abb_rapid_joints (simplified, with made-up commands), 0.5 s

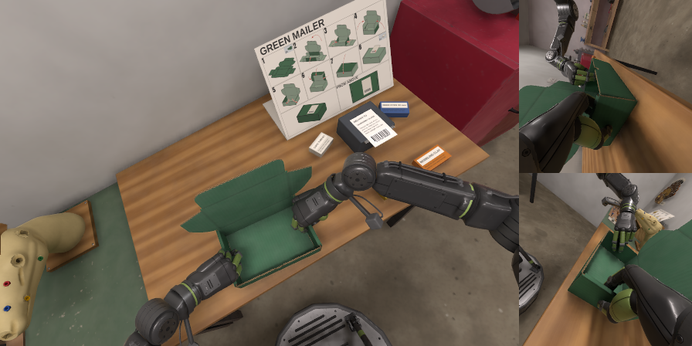R joints 43 46 -54 99 92 -62 -52, 429 -123 42, 2 12 -99, 5 99 12, 3, tips 15 37 123, 24 55 126, 9 55 125, -10 43 56, -22 42 51. L joints 29 51 -51 112 75 -38 -69, 441 106 40, 54 -19 -82, 13 98 -14, 3, tips 16 -42 121, 24 -59 125, 1 -60 124, -10 -43 56, -22 -41 51. Torso joints 424. Base. Camera 263 -31 729, 48 -6 -88, -42 -89 -17
T_ROB_R: MoveAbsJ [42.8,45.8,-54.3,99.3,91.8,-62.5,-51.9], v10, fine, tool0;
T_ROB_R: g_MoveTo 2.9;
T_ROB_R: Set_thumb [15.2,36.9,123.0];
T_ROB_R: Set_index [23.7,54.6,125.8];
T_ROB_R: Set_middle [9.5,55.1,125.2];
T_ROB_R: Set_ring [-10.2,43.1,55.9];
T_ROB_R: Set_little [-22.2,42.1,50.7];
T_ROB_L: MoveAbsJ [29.3,50.7,-51.1,112.4,75.2,-38.2,-69.0], v10, fine, tool0;
T_ROB_L: g_MoveTo 2.9;
T_ROB_L: Set_thumb [15.5,-41.5,121.2];
T_ROB_L: Set_index [23.6,-59.3,124.7];
T_ROB_L: Set_middle [0.8,-59.6,124.3];
T_ROB_L: Set_ring [-10.1,-42.9,56.3];
T_ROB_L: Set_little [-22.2,-41.4,50.7];
Set_torso [424.1];
Set_base [0.0,0.0,0.0];

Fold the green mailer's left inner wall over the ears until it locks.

T_ROB_R: MoveAbsJ [42.9,46.0,-54.4,99.4,91.8,-63.1,-51.8], v20, fine, tool0;
T_ROB_R: g_MoveTo 0.0;
T_ROB_R: Set_thumb [20.9,69.4,106.5];
T_ROB_R: Set_index [19.1,34.4,116.5];
T_ROB_R: Set_middle [4.4,38.1,116.0];
T_ROB_R: Set_ring [-10.6,42.4,55.8];
T_ROB_R: Set_little [-21.8,42.2,50.5];
T_ROB_L: MoveAbsJ [24.0,47.6,-43.8,99.5,112.7,-43.4,-108.4], v150, fine, tool0;
T_ROB_L: g_MoveTo 0.0;
T_ROB_L: Set_thumb [18.0,-66.1,109.0];
T_ROB_L: Set_index [20.7,-43.8,118.1];
T_ROB_L: Set_middle [4.7,-42.2,114.6];
T_ROB_L: Set_ring [-10.3,-43.0,56.7];
T_ROB_L: Set_little [-21.9,-41.5,50.6];
